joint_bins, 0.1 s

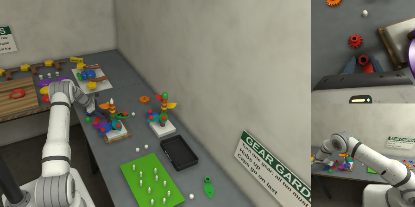R joints -66 64 68 -46 55 -64, 461 571 22, 55 -20 -81, -34 -94 0, 46. Torso joints 516. Base. Camera 65 -543 1037, 46 63 -62, 83 -56 4

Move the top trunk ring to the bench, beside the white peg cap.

128 125 130 129 129 127 107 128 128 128 128
